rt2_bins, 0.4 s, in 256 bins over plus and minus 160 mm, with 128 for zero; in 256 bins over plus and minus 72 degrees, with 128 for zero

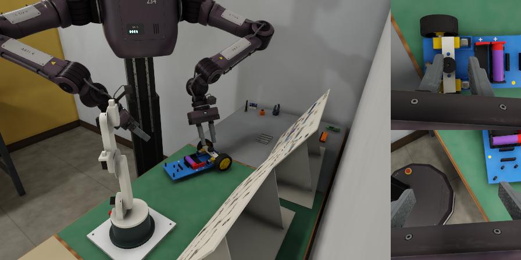R 321 -81 146, -9 64 -77, 99 15 0, 110. L 409 155 101, 45 5 -89, 3 -100 -3, 32. Base. Camera 1122 -179 546, -83 33 -45, 36 93 0

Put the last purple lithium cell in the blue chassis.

0 128 129 128 128 128 128 0 112 208 139 129 134 116 177 128 128 128
